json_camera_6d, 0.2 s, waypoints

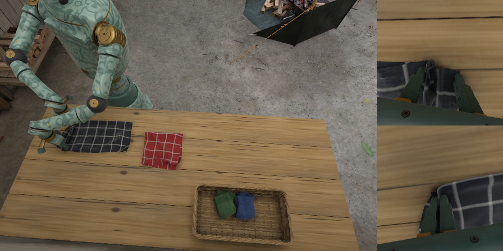R -672 -19 1250, -2 48 88, 100 -1 3, 3. L -704 113 1188, -1 48 88, -95 -28 14, 47. Base. Camera 1900, 1 -48 -88
{"right": {"position": [-0.672, -0.019, 1.250], "rotation": [-0.027, -0.878, 0.479, 0.999, -0.014, 0.031], "gripper": 0.003}, "left": {"position": [-0.704, 0.113, 1.188], "rotation": [-0.311, 0.830, -0.462, -0.950, -0.277, 0.142], "gripper": 0.047}, "base": [0.000, 0.000, 0.000]}

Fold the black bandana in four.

{"right": {"position": [-0.672, -0.019, 1.250], "rotation": [-0.026, -0.878, 0.478, 0.999, -0.014, 0.030], "gripper": 0.001}, "left": {"position": [-0.703, 0.114, 1.191], "rotation": [-0.311, 0.832, -0.459, -0.950, -0.281, 0.135], "gripper": 0.043}, "base": [0.000, 0.000, 0.000]}
